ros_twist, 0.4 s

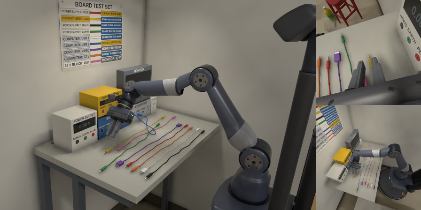R 615 215 76, -1 67 -75, 100 1 0, 17. Base. Camera -85 1008 569, 49 -81 -32, -85 -53 6

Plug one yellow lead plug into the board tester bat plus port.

twist: {linear: {x: 0.000, y: 0.017, z: -0.072}, angular: {x: 0.00, y: 0.00, z: 0.08}}
gripper: {position: 0.017}
cmd_vel: {linear: {x: 0.000, y: 0.000}, angular: {z: 0.000}}
